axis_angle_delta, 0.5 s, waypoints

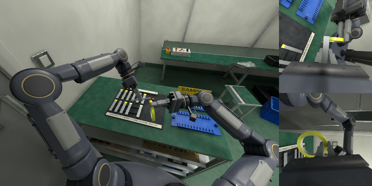R 355 29 267, -32 94 -10, -12 7 99, 12. L 402 101 247, -35 -56 -75, -81 -21 55, 19. Base. Camera 53 19 636, 69 17 -70, 24 -97 0

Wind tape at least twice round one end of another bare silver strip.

right position: 5.4 0.9 9.0; rotation: -0.33 0.94 -0.10 41.6; gripper: 0.0
left position: 0.6 -1.7 1.0; rotation: 0.30 -0.94 0.14 7.0; gripper: 0.0
